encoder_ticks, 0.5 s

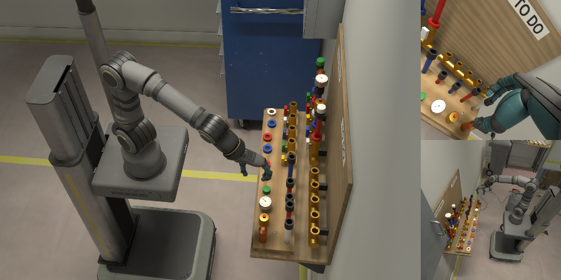R joints 33 -7 8 116 20 36 -31, 448 -130 259, 1 -1 -100, 99 -11 1, 41, tips 13 13 105, 20 66 106, 5 66 105. Torso joints 452. Base. Camera 516 -925 1348, -15 64 -76, 99 15 -7
2423,1974,2136,3365,2276,2461,1691,41,13,13,105,20,66,106,5,66,105,452,0,0,2048

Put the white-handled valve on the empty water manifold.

2354,2035,2366,3365,1830,2377,2376,41,13,12,105,20,66,106,5,65,105,452,0,0,2048
